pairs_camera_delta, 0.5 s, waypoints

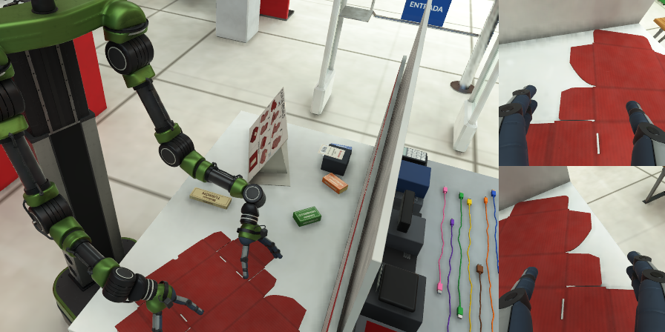R -203 482 1236, 50 85 19, -67 51 -54, 126, tips 0 -75 146, 12 74 147, -12 74 147. L 43 337 1428, 35 93 7, -75 33 -57, 126, tips 0 75 145, 12 -74 147, -12 -74 147. Base. Camera 1261, 6 -76 -65

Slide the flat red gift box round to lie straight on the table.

R: position x=-3 y=+32 z=+33 thumb thumb_x=+0 thumb_y=+0 thumb_z=+0 index index_x=+0 index_y=+0 index_z=+0 middle middle_x=+0 middle_y=+0 middle_z=+0 | L: position x=-3 y=+31 z=+34 rotation rx=+0.0 ry=-0.1 rz=+0.1 thumb thumb_x=+0 thumb_y=-1 thumb_z=+0 index index_x=+0 index_y=+0 index_z=+0 middle middle_x=+0 middle_y=+0 middle_z=+0 | base forward=+0 left=+0 turn_left=+0.0
